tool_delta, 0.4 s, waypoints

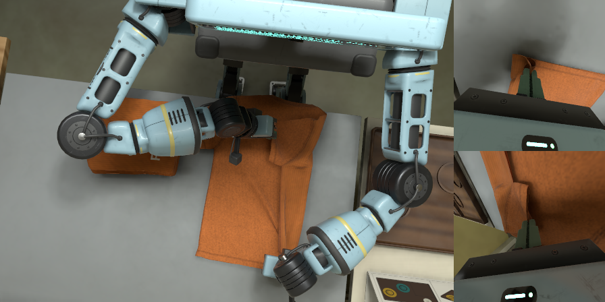R 120 1154 175, 56 83 -6, -83 56 5, 2. L 144 1160 -160, -1 100 -5, -98 0 19, 2. Base. Camera 2002, 0 99 11, 100 0 0

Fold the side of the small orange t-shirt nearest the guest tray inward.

R500458484495499491498 L501483485500501499498 B500500500
